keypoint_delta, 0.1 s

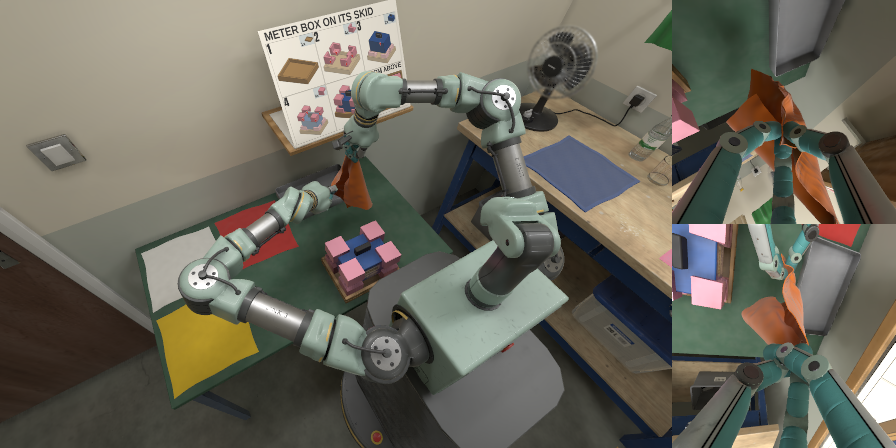R 54 630 709, -11 97 20, -21 -22 95, 16, tips 0 11 140, 1 -14 142, 21 6 134. L -25 757 674, 35 61 71, -83 -15 53, 1, tips 0 7 148, 7 -6 148, -7 -6 148. Base. Camera 993, 0 81 59, 100 0 0

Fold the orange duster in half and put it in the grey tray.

R502501500512507479486494524t500512490i469497475m504480488 L499497499502503498494503502t500489495i488509492m513509492 B500500500
